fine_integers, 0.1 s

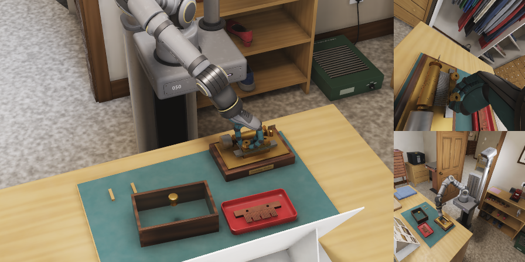R 519 38 95, -6 -9 -99, 52 85 -11, 16, tips 12 25 105, 21 53 105, 5 53 105. Base. Camera 1693 -472 1221, -73 23 -65, 33 94 -3
51915,3823,9496,-8463,-29840,1618,1588,1240,2468,10460,2064,5291,10533,500,5341,10490,0,0,0

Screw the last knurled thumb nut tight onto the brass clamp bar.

51837,3695,9408,-15678,-26312,1695,99,1296,2794,10362,1983,5086,10458,512,5233,10490,-1,-1,-2
